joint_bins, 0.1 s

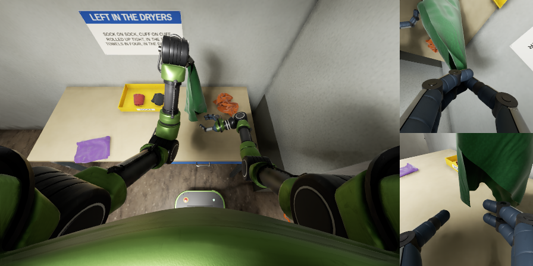R joints 3 18 55 69 -99 -6, 591 -29 972, 46 80 -38, 87 -49 0, 49, tips 0 -34 145, 12 33 147, -12 33 147. L joints -19 32 115 -26 -84 -133, 682 51 1353, 53 -27 -80, 78 54 34, 0, tips 0 4 145, 12 1 146, -12 -4 148. Torso joints 798. Base. Head 0 63. Camera 99 -1 1784, 45 0 -89, 0 -100 0

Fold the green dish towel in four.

126 132 121 128 131 126 100 128 128 128 128 128 128 128 128 128 128 128 128 128 128 128 0 128 128 128 128 128 128 128 128 128 128 128 128 128 128 128
